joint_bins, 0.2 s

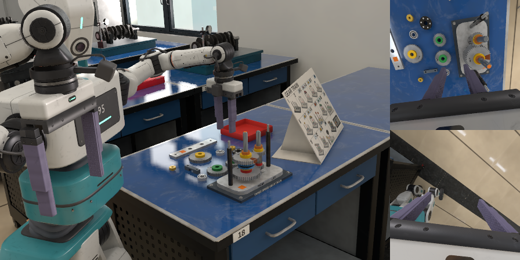R joints -3 121 33 101 -52 108 -152, 332 -384 398, 0 0 -100, 0 -100 0, 128. L joints 75 95 -63 112 -84 100 79, 330 484 190, 1 0 -100, 88 -47 0, 48. Torso joints 357. Base. Camera 769 -944 731, -34 88 -34, 94 34 -6

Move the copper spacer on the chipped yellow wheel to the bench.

128 128 128 128 128 128 128 255 136 98 142 112 124 152 141 95 128 128 128 128
